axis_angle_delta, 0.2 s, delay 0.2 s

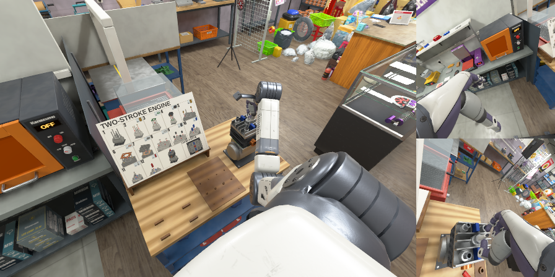R 446 -644 274, 1 0 -100, 74 -67 0, 11, tips 17 29 107, 18 64 108, 6 45 70, -10 40 61, -21 39 56. L 395 466 514, 0 -17 -98, -100 -1 0, 96, tips 15 12 123, 21 -106 124, 4 -106 125, -13 -107 122, -28 -104 102. Base. Head -44 47. Camera 107 -56 824, 49 -48 -73, -70 -72 0

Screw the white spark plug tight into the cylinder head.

right position: 0.0 0.0 1.5; gripper: 0.9; thumb: 0.0 0.1 0.0; index: 0.0 -0.1 0.0; middle: 0.0 -0.1 0.3; ring: 0.0 0.0 0.2; little: 0.0 0.0 0.2
left position: 0.0 0.0 0.0
base: 0.0 0.0 0.0
